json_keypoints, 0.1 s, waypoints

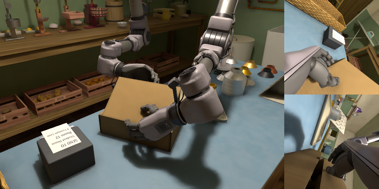R 362 -1 115, 70 68 -24, -67 73 14, 15, tips 15 32 124, 22 62 126, 5 62 125, -12 63 121, -32 64 109. L 510 11 98, -60 -73 -32, -77 43 47, 47, tips 16 -15 125, 23 -77 126, 5 -77 125, -14 -78 122, -34 -78 110. Base. Camera 1033 233 471, -82 -32 -46, -37 93 0
{"right": {"points": [278.9, -82.1, 144.3, 374.2, -13.9, 112.8, 350.6, 12.1, 117.6], "thumb": [15.2, 31.6, 124.2], "index": [21.8, 62.0, 125.6], "middle": [5.0, 62.1, 125.3], "ring": [-12.2, 62.9, 121.4], "little": [-31.6, 63.9, 109.5]}, "left": {"points": [582.6, 98.1, 136.8, 484.4, 24.9, 114.1, 535.8, -3.8, 82.4], "thumb": [16.4, -15.4, 124.6], "index": [23.2, -77.4, 125.6], "middle": [5.0, -77.1, 125.3], "ring": [-13.5, -78.0, 122.4], "little": [-34.5, -77.7, 109.7]}, "base": [0.0, 0.0, 0.000]}

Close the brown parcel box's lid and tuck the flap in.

{"right": {"points": [276.4, -83.0, 122.6, 372.2, -15.7, 89.8, 345.6, 13.3, 95.6], "thumb": [15.5, 26.7, 125.2], "index": [21.7, 62.7, 125.5], "middle": [5.0, 62.1, 124.5], "ring": [-12.6, 62.7, 121.4]}, "left": {"points": [574.9, 98.8, 135.3, 479.7, 25.5, 103.0, 533.0, -2.5, 76.6], "thumb": [14.0, -15.2, 124.5], "index": [22.9, -76.9, 124.9], "middle": [5.0, -77.6, 125.5], "ring": [-13.5, -76.0, 121.3], "little": [-34.3, -77.5, 109.6]}, "base": [-0.1, 0.1, 0.000]}
